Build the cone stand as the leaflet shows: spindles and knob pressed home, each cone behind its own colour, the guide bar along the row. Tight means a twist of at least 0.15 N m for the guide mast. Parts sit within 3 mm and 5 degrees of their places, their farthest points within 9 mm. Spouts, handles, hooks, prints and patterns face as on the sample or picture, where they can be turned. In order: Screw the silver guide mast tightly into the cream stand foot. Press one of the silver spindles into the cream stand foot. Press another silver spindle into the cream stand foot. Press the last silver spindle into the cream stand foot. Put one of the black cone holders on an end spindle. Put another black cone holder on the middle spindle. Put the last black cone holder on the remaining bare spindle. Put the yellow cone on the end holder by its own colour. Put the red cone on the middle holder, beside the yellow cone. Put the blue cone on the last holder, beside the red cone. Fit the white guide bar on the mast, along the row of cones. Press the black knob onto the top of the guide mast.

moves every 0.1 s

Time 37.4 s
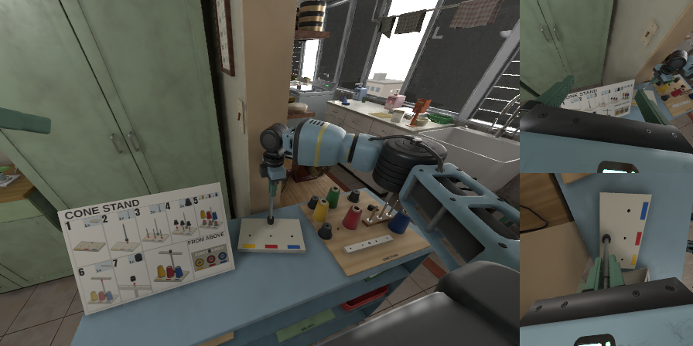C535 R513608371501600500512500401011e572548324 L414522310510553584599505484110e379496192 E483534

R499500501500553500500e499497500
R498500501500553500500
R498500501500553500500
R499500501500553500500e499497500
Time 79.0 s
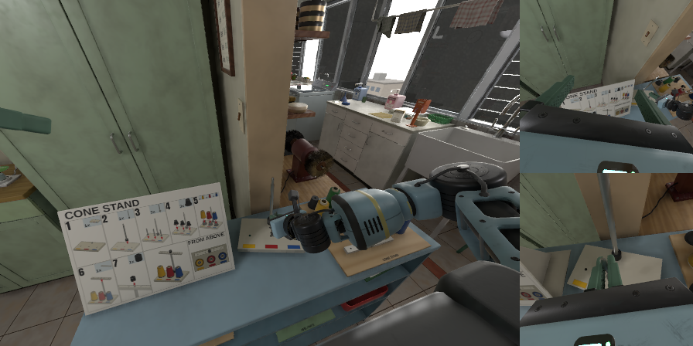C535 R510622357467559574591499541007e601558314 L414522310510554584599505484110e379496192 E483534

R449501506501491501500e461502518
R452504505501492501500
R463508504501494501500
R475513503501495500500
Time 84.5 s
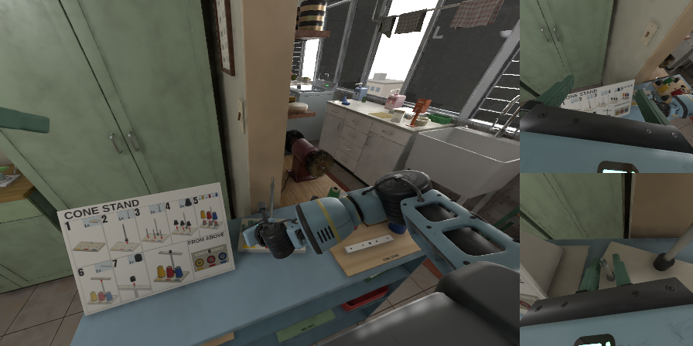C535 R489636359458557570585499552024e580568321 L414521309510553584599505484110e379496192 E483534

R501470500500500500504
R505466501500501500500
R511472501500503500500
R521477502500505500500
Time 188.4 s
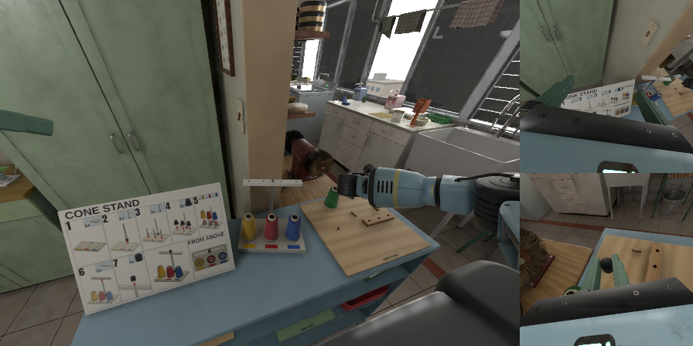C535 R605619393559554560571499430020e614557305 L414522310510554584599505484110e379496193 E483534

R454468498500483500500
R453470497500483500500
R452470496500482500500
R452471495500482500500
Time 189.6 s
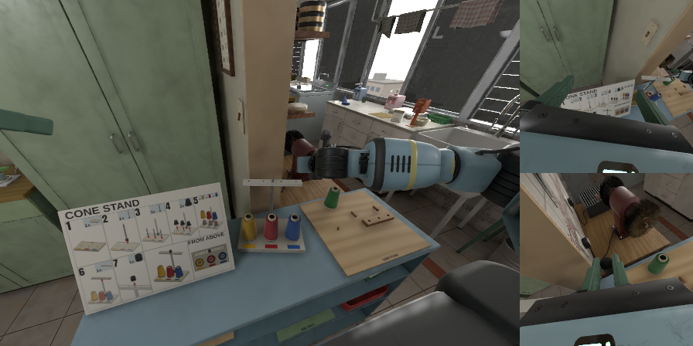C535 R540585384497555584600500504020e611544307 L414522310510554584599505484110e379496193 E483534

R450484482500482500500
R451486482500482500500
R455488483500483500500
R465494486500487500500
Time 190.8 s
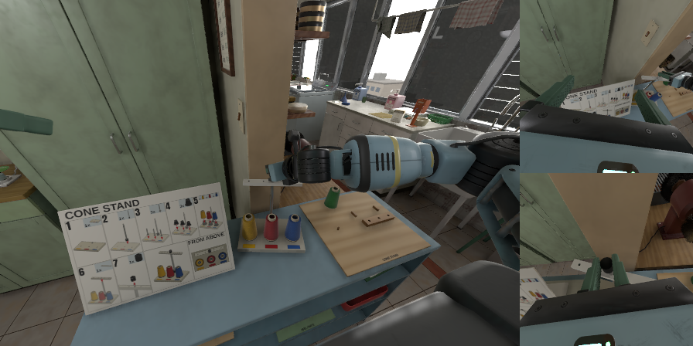C535 R511583373467555577592499540020e603542312 L414522310510553584599505484110e379496193 E483534

R501507500499500499500
R501508500
R501507500
R500507500
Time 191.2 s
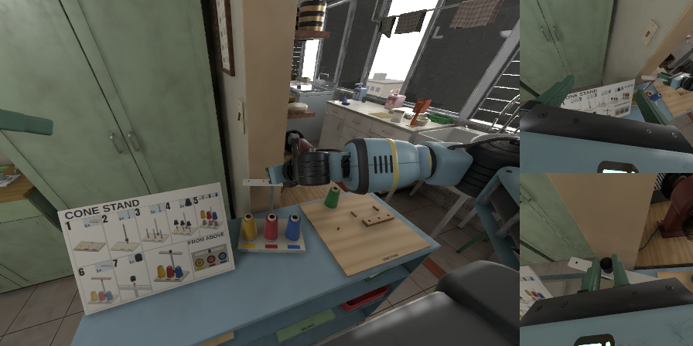C535 R511586373467555577592499540020e603543312 L414522310510554584599505484110e379496192 E483534

R500510499
R500515500
R500519500
hold
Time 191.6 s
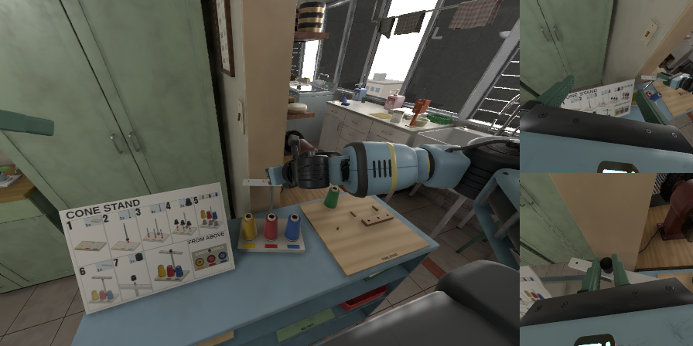C535 R511586374467552578592499540020e603544313 L414523310510553584599505484110e378496194 E483534

R500520500
hold
hold
R501513499
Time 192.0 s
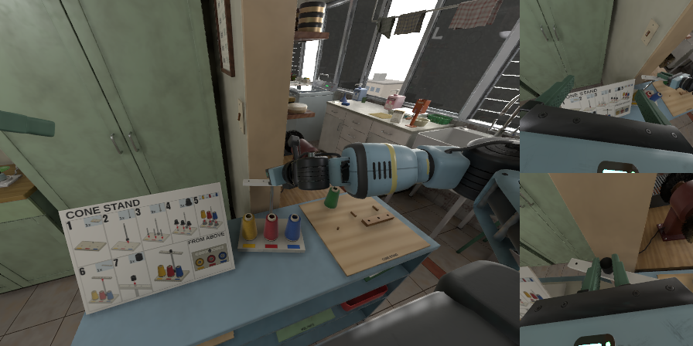C535 R511586374466552579592499540020e603544313 L414523310510554584599505484110e379496193 E483534

R501507499
R501502499
R501497498
R500496498
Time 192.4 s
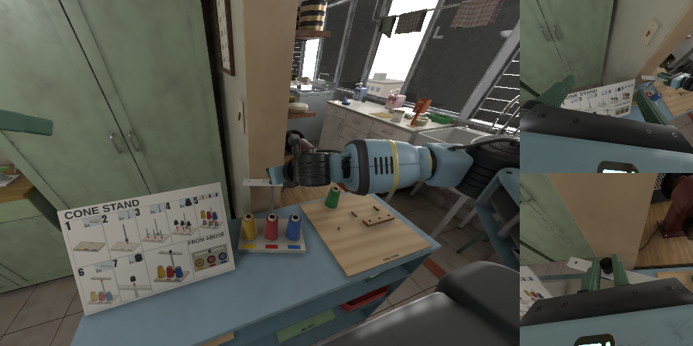C535 R512586373467555577592499540020e603543312 L414522310510554584599505484110e379496192 E483534

R500495500
R500499500
hold
hold
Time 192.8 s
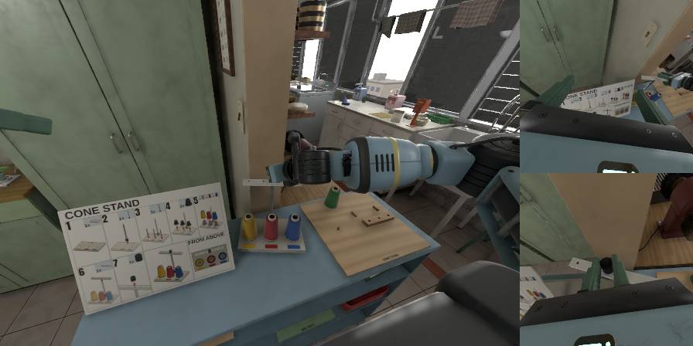C535 R511585373467556576592499540020e603542312 L414522310510553584599505484110e379496192 E483534

R500501500501500501500
R500501500502500501500
R500501500503500501500
R500501501503500502500
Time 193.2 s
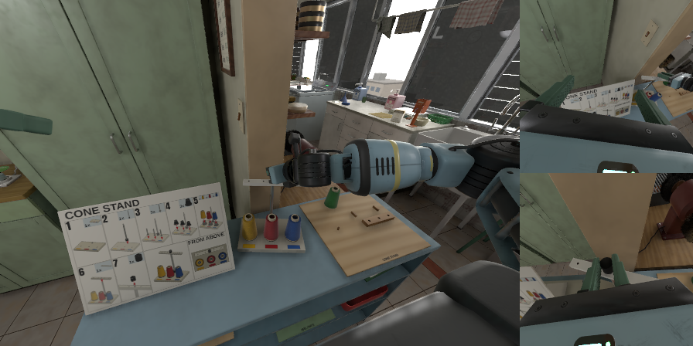C535 R511585373466553578592499540020e604544312 L414522310510553584599505484110e379496192 E483534

R500501501503500502500
R500501500503500501500
R500502500502500501500
R500504500501500501500
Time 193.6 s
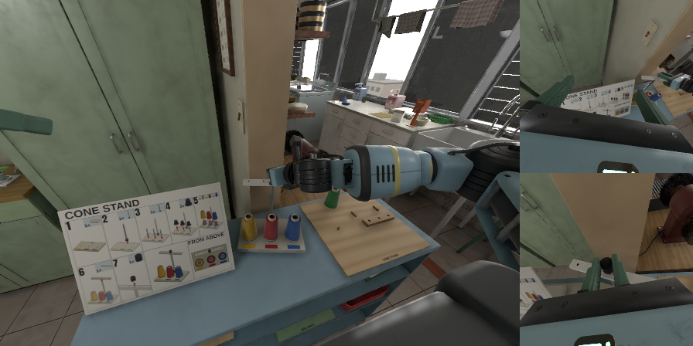C535 R511585373465549580592499540020e604545312 L414522310510553584599505484110e379496192 E483534

R500506500501500501500
R500509500
R500511500
R500513501
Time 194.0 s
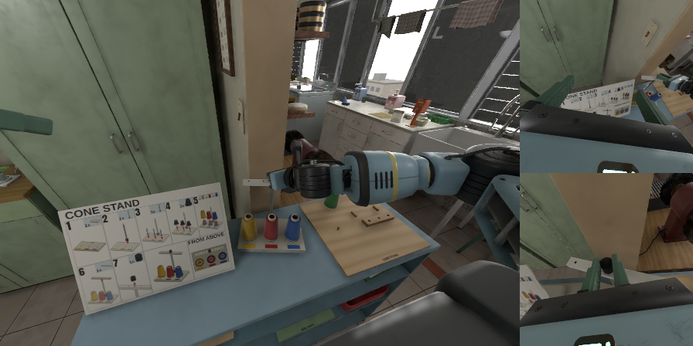C535 R511589373465548580592500540020e604548312 L414522310510553584599505484110e379496193 E483534

R499507501
hold
hold
hold
R500507501498500499500
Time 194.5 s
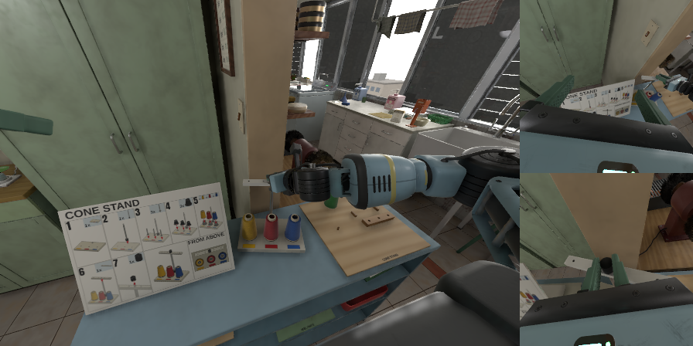C535 R511590373465548581592500540020e604548312 L414522310510553584599505484110e378496193 E483534

R500511500497500498500
R501515500496501498500
R501519500495501498500e496500502
R502524499494500498500
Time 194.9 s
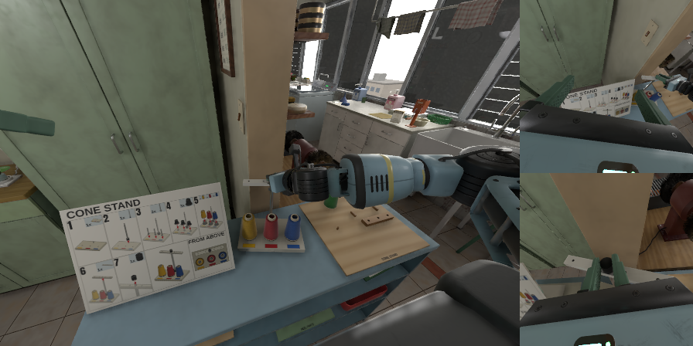C535 R511591374466548581592499540020e603548314 L414523311510553584599505484110e378496194 E483534

R502527499493500497500
hold
hold
R502527499
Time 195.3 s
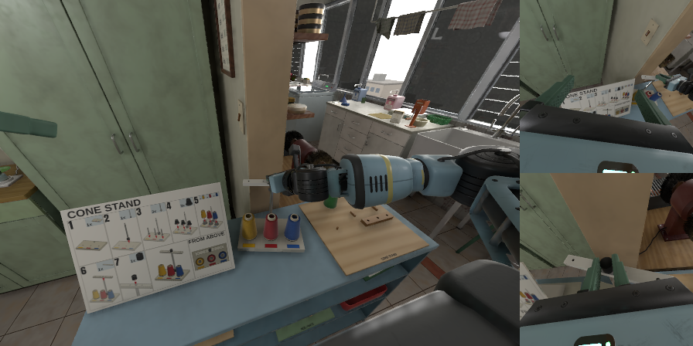C535 R511591374465548581592499540020e603548314 L414523311510554584599505484110e378496194 E483534

hold
R502526500
R501519500494500498500
R501512500496500498500
R500504501498500499500
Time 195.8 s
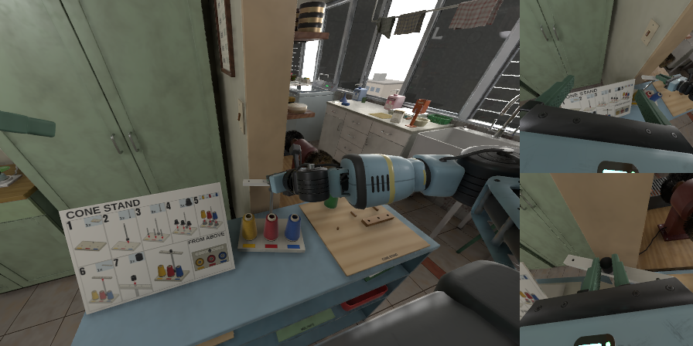C535 R511591374465548581592499540020e604548313 L414523311510554584599505484110e379496194 E483534

R500498501500500500500
R499497501
R499496501
hold
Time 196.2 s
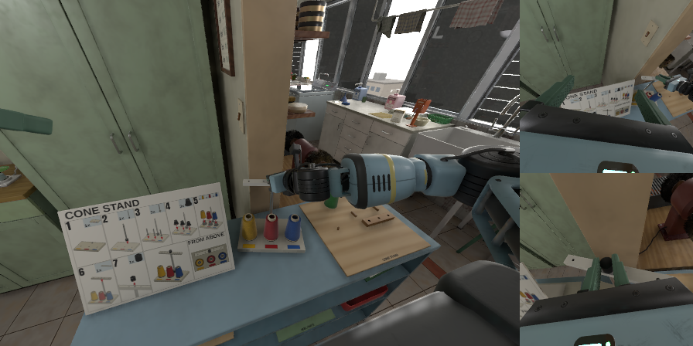C535 R511590373465549580592500540020e604548312 L414522310510553584599506484110e378496192 E483534

hold
R499498501
R499499501501500500515
hold
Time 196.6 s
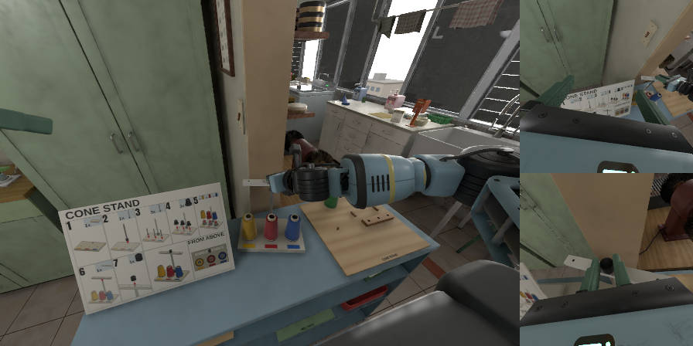C535 R511590373465548580592499540023e604548313 L414522310510553584599506484110e378496193 E483534

hold
hold
R501503500
hold
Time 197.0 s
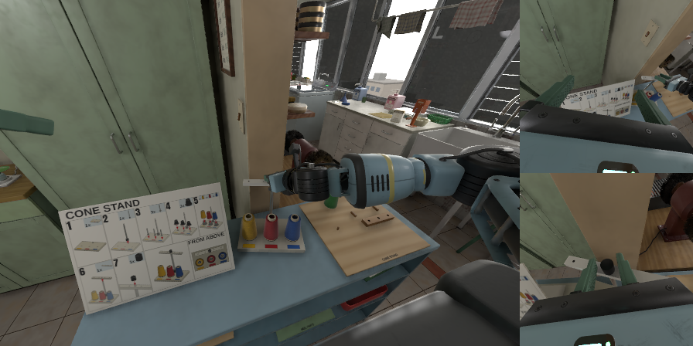C535 R511590374465548581592499540035e604548313 L414522310510553584599505484110e379496193 E483534

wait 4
R500502500
hold
hold
hold
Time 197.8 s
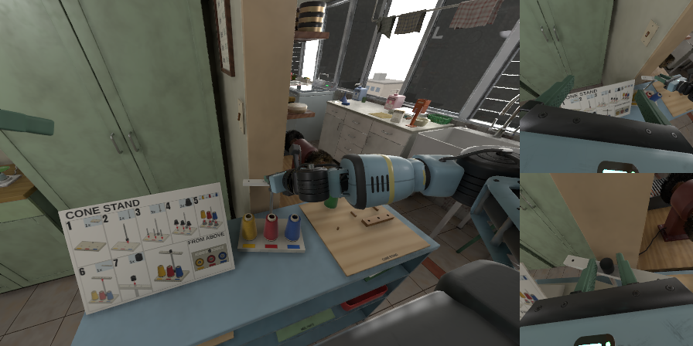C535 R511591373465548581592499540035e604548313 L414522310510553584599505484110e379496193 E483534

R502490497
R503479493
R505476489
R508479484
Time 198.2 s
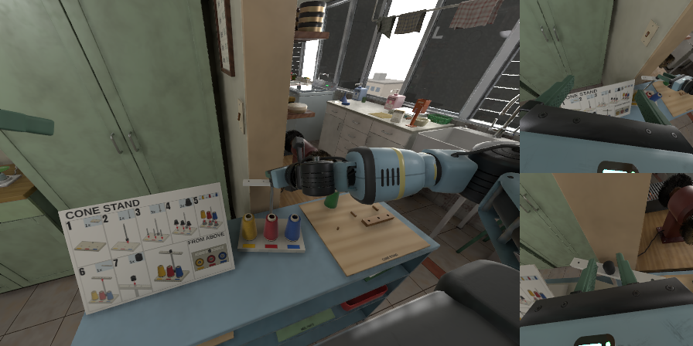C535 R512584371465548581592499540035e606545311 L414522310510553584599505484110e379496193 E483534

R511480477
R513481472
R512484475
R509488481e510492491
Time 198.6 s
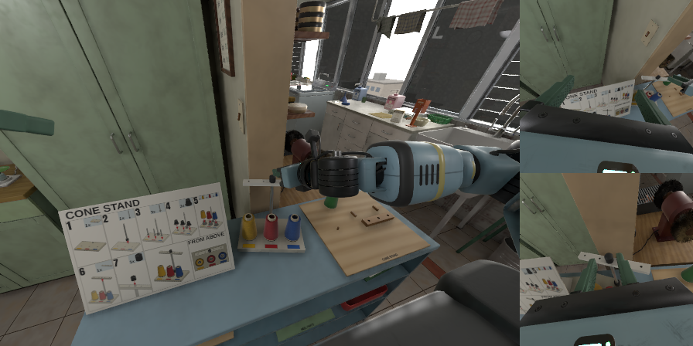C535 R517576361465548581592500540035e612542306 L414523310510553584599505484110e379496193 E483534

R504494490
R501498497
hold
hold
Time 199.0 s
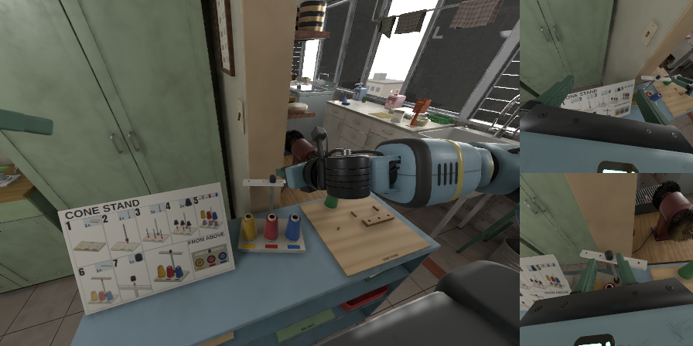C535 R519573357465548581592500540035e614540304 L414522310510553584599505484110e379496192 E483534

hold
hold
hold
hold
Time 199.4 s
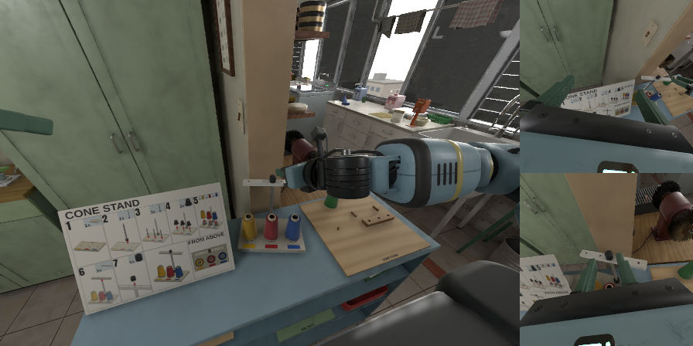C535 R519573357465548581592500540035e614540304 L414522310510553584599505484110e379496193 E483534

hold
hold
hold
hold
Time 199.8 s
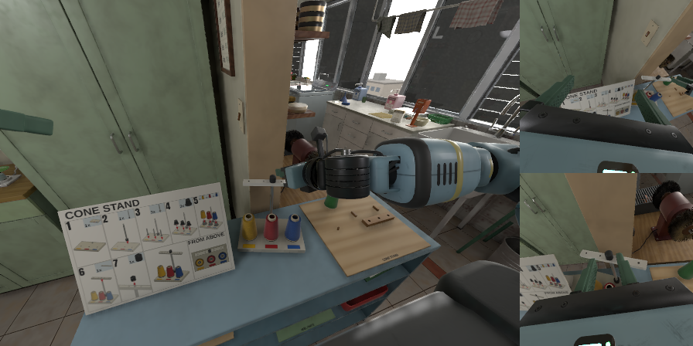C535 R519573357465548581592500540035e614540304 L414522310510554584599505484110e379496193 E483534

done
